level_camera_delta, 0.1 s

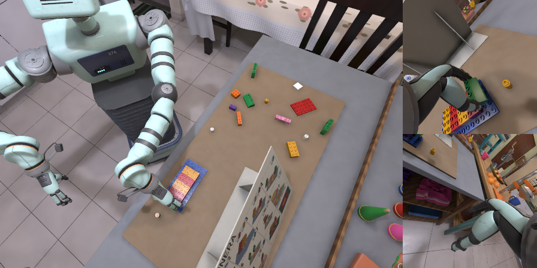R -533 729 147, 0 100 0, 37 0 -93, 76, tips 12 -5 104, 17 84 105, 4 84 105. L -163 755 106, 0 100 -1, -87 0 49, 57, tips 7 -9 104, 18 -78 107, 4 -79 105. Base. Camera 819, -5 90 44, 100 6 0

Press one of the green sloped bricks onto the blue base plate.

R500500500500500500501t500500500i500500500m500500500 L499507502499498501485t507455484i499527498m500523496 B500500500
